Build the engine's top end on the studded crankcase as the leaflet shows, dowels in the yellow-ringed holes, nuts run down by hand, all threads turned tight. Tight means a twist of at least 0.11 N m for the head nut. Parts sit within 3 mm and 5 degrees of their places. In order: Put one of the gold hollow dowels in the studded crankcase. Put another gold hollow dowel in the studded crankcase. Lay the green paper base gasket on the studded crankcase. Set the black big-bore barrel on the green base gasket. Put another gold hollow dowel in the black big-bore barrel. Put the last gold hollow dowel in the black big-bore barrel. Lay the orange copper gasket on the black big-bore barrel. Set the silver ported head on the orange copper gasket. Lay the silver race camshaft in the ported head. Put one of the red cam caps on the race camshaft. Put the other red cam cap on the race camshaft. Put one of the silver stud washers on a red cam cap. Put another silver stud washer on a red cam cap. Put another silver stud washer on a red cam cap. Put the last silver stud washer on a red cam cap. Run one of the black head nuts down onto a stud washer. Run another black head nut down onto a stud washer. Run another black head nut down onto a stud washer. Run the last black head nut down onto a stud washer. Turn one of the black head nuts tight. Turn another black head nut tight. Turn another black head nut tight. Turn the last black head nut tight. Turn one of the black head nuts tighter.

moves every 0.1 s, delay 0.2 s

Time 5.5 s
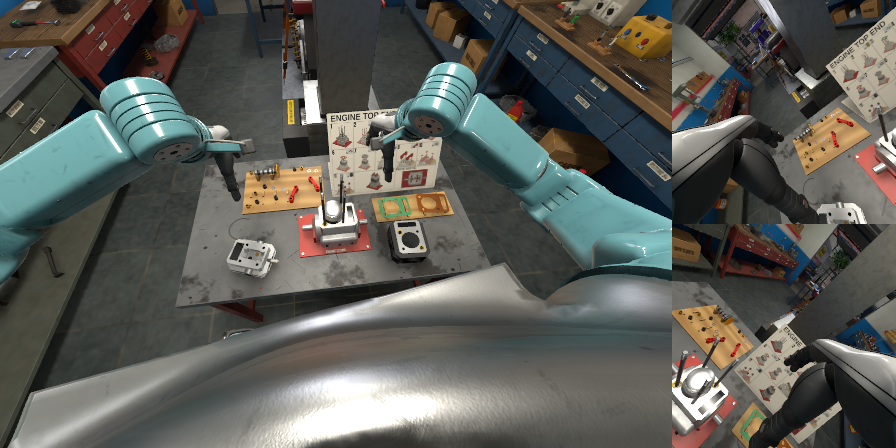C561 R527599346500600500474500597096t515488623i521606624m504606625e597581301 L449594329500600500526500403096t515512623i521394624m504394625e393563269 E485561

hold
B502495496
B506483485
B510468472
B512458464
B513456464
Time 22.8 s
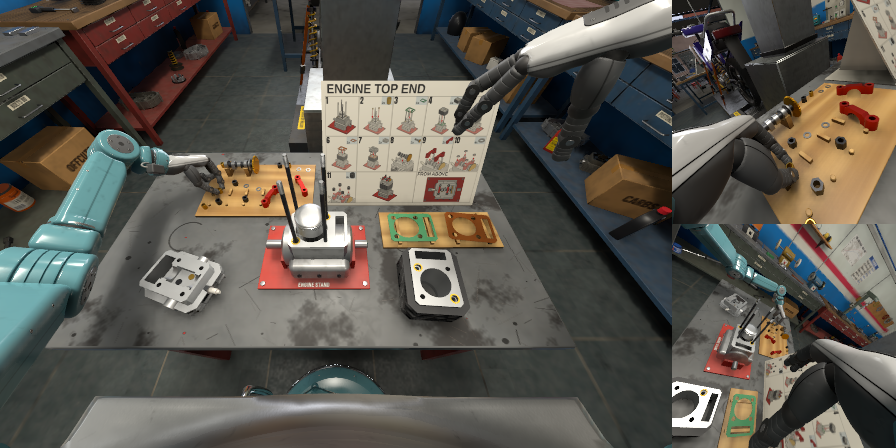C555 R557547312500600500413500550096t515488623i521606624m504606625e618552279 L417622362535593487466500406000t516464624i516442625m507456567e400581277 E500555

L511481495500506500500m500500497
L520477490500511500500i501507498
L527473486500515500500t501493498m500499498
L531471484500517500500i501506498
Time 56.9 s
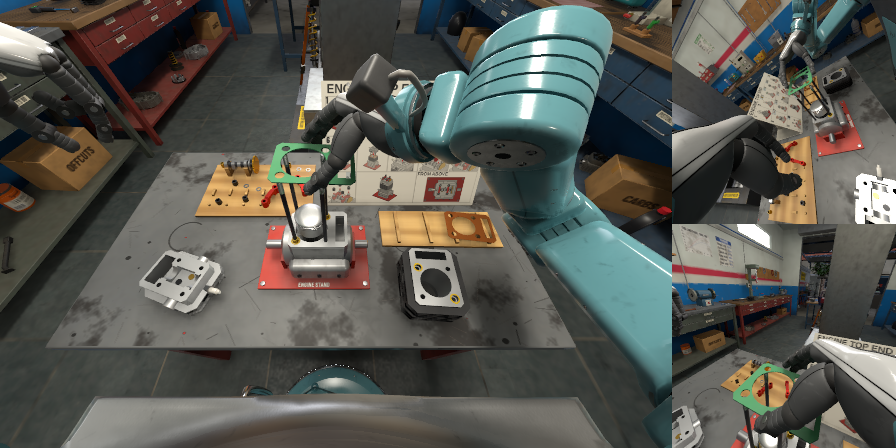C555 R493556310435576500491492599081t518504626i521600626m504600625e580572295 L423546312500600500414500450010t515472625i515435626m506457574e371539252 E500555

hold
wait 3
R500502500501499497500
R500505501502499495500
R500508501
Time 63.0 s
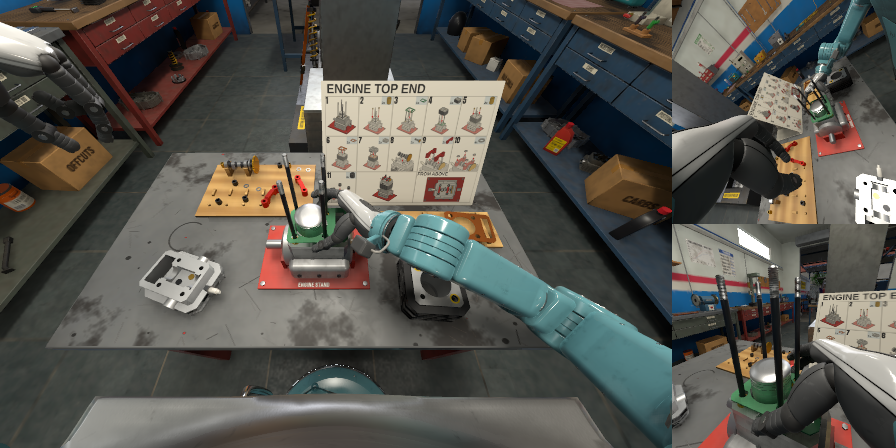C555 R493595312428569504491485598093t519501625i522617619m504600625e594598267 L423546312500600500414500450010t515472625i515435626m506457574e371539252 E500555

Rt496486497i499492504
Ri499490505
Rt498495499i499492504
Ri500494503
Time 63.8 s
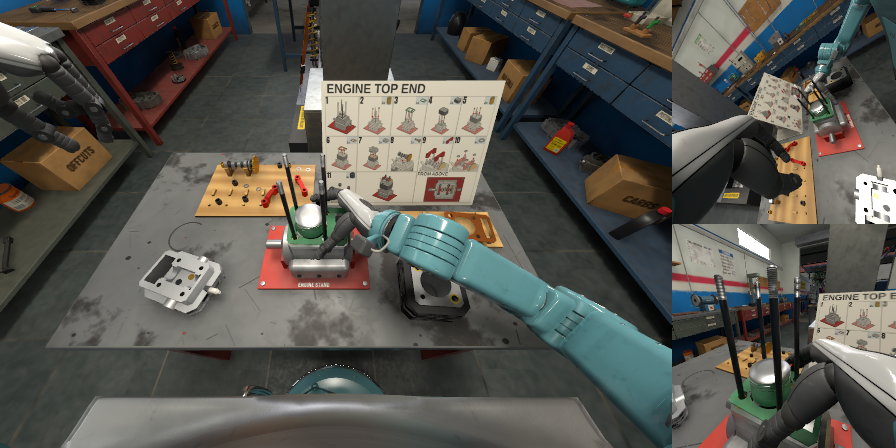C555 R493595312428569504491485598096t516487623i521608623m504606625e594598267 L423546312500600500414500450010t515472625i515435626m506457574e371539252 E500555

R499496500
R499495500i501501500
hold
Ri501503499
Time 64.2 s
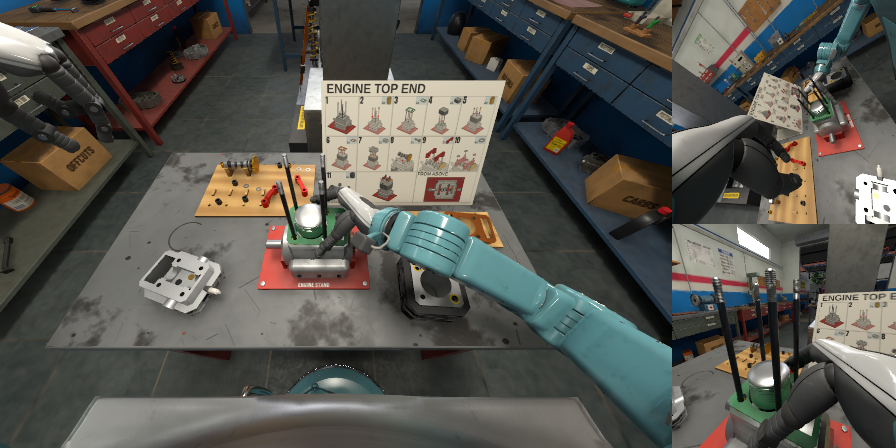C555 R493594313428569504491485598096t516487623i521603625m504606625e594597268 L423546311500600500414500450010t515472625i515435626m506457574e371539252 E500555

hold
hold
Ri501502499m500496500
Rt499500500i501502499
hold
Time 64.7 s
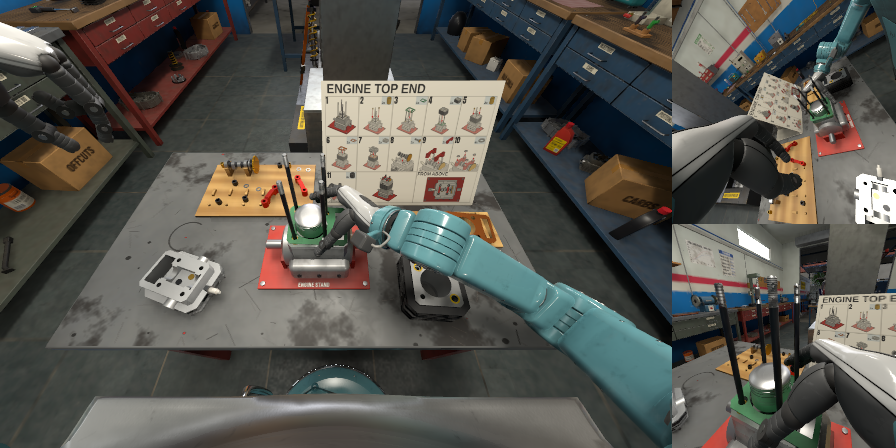C555 R493594313428569504491485598096t516487623i521606624m504606625e594597268 L423546312500600500414500450010t515472625i515435626m506457574e371539252 E500555

Ri501505498
Ri500505498
Ri500505498
Ri500505497
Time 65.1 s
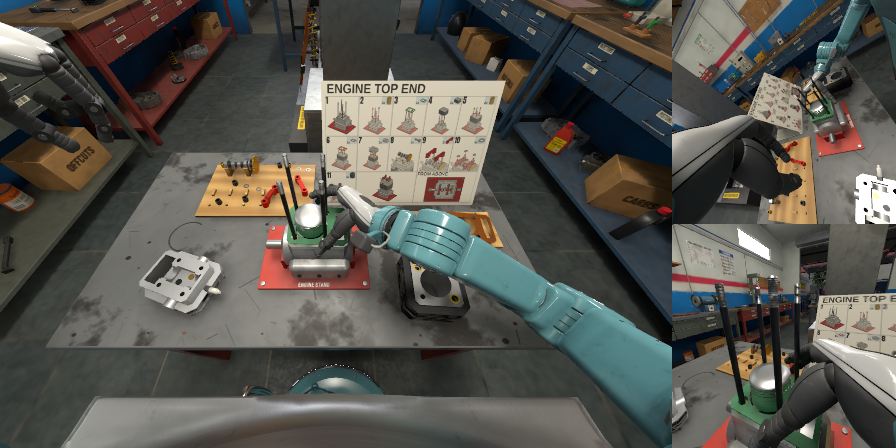C555 R493594312428569504491485598096t515487623i523611622m504602625e594597268 L423546312500600500414500450010t515472625i515435626m506457574e371539252 E500555

Ri500505497
Ri500503498
Ri500498501
Ri500498501
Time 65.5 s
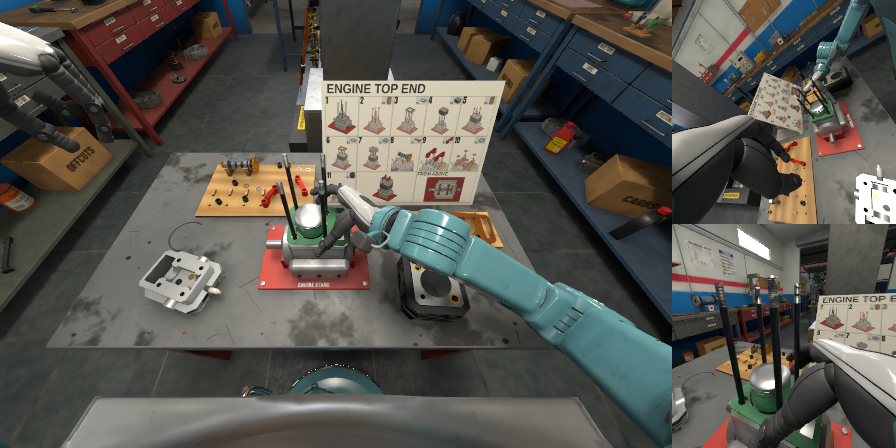C555 R493594312428569504491485598096t515487623i523616619m504602625e594597268 L423546312500600500414500450010t515472625i515435626m506457574e371539252 E500555

hold
Ri500504498m500494500
Ri500505497
Ri500505497
Ri500504498
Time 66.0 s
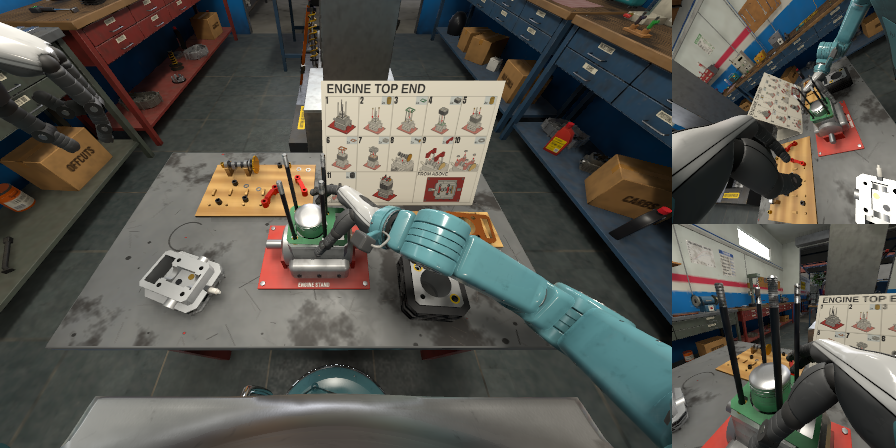C555 R493594313428569504491485598096t515487623i523615620m504601625e594597268 L423546312500600500414500450010t515472625i515435626m506457574e371539252 E500555

Ri500501499
hold
Ri500501500
Ri500499501
Ri500500501
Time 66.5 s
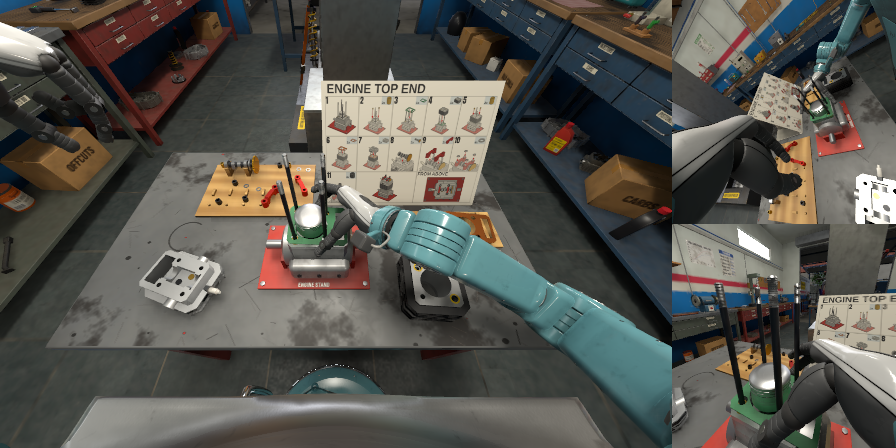C555 R493594313428569504491485598096t515487623i523619617m504597625e594597268 L423546312500600500414500450010t515472625i515435626m506457574e371539252 E500555

Ri501503498
hold
Ri500502499
hold
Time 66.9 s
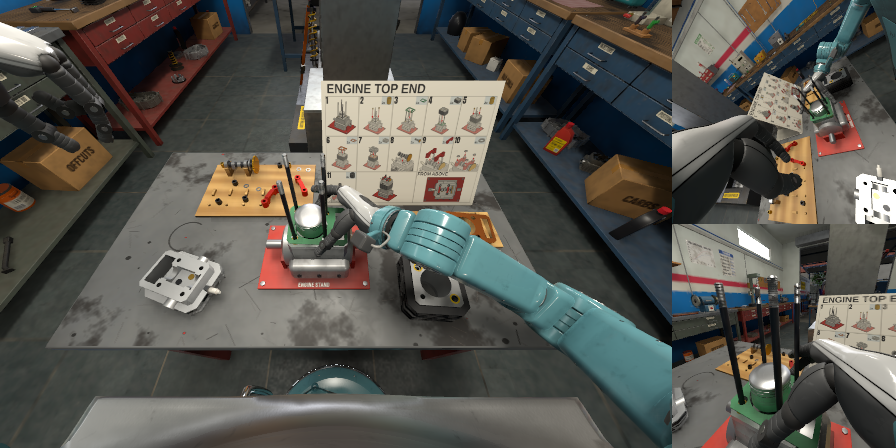C555 R493594313428569504491485598096t515487623i523621617m504597625e594597268 L423546312500600500414500450010t515472625i515435626m506457574e371539252 E500555

hold
R500499499i500502498
hold
R500499499
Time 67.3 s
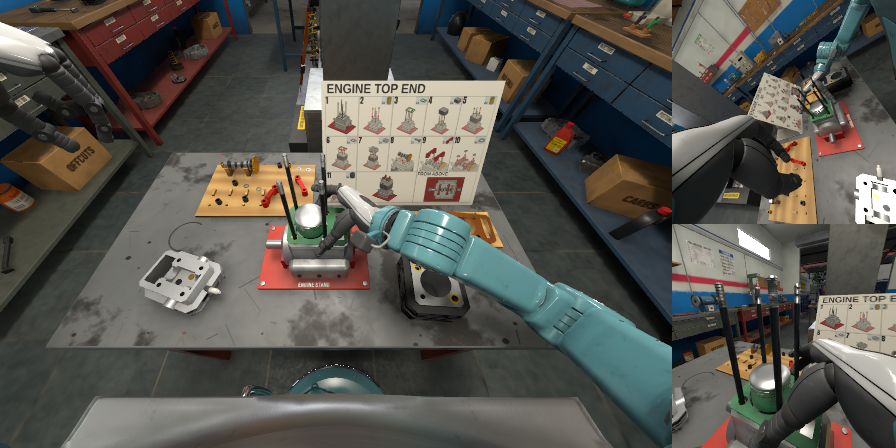C555 R493594312428569504491485598096t515487623i523623616m504597625e594597268 L423546312500600500414500450010t515472625i515435626m506457574e371539252 E500555

Ri500499501
R500500499
R500500499
R500500499i500501499
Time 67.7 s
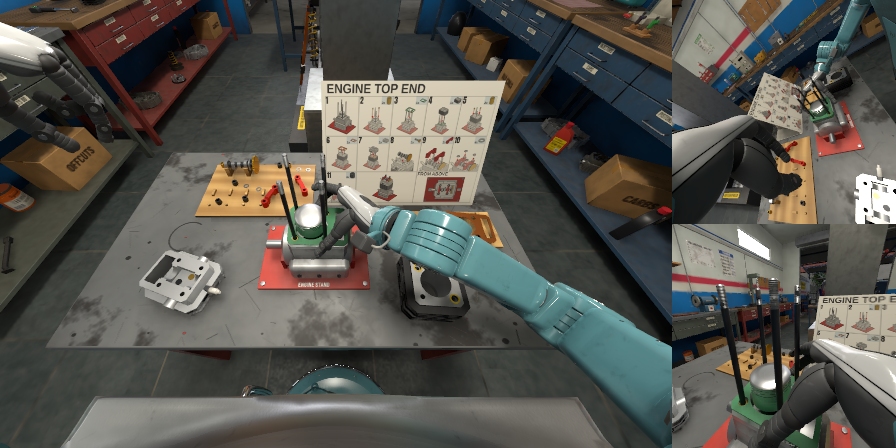C555 R493593312428569504491485598096t515487623i523623616m504597625e594597268 L423546312500600500414500450010t515472625i515435626m506457574e371539252 E500555

R500500499
R500500498
Ri500500501
Ri500498501
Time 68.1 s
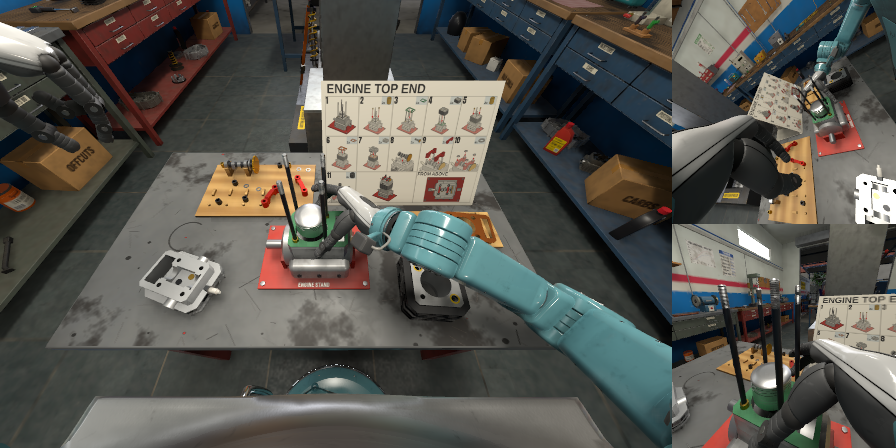C555 R493593311428569504491485598096t515487623i523624615m504597625e594598268 L423546312500600500414500450010t515472625i515435626m506457574e371539252 E500555

hold
Ri500500501
Ri500499501
hold
Ri500501500
R500499500
R500492501i500503498
R500483502
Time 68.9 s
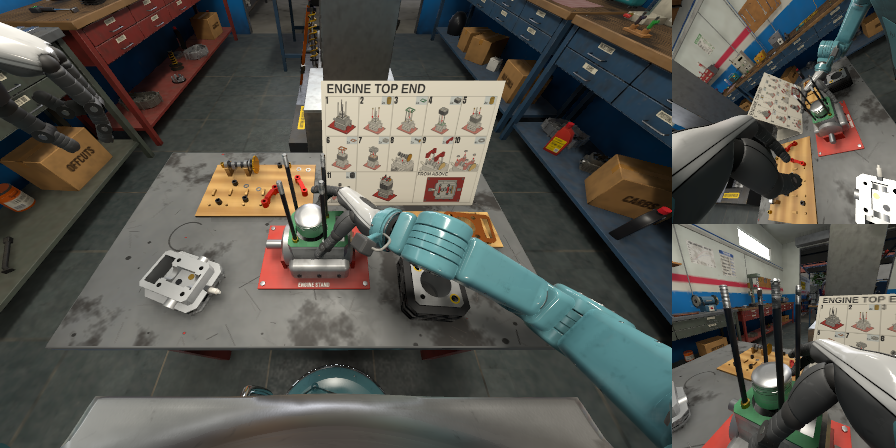C555 R493593311428569504491485598096t515487623i523622616m504597625e594598268 L423546312500600500414500450010t515472625i515435626m506457574e371539252 E500555

R500472501e495487519
R500464500
R500456500
R500452500i500499500
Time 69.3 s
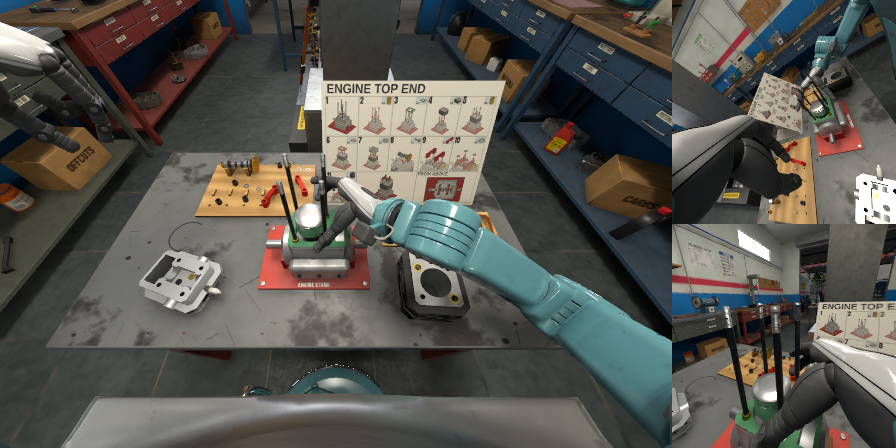C555 R493584312428569504491485598096t515487623i523624615m504597625e591593275 L423546312500600500414500450010t515472625i515435626m506457574e371539252 E500555

R500451500
R500453500i500499501e486468530
R500460500i500498501
R500469500
